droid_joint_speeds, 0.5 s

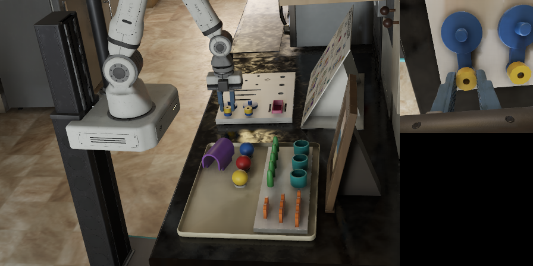R joints -9 15 141 0 24 -87, 381 51 51, 0 0 -100, 99 11 0, 25. Torso joints 564. Base. Camera 871 -1665 939, -29 83 -48, 96 27 -11

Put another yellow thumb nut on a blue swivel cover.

[0.01, 0.00, 0.01, 0.03, -0.01, 1.95, 1.00, 0.000, 0.000, 0.000, 0.000]
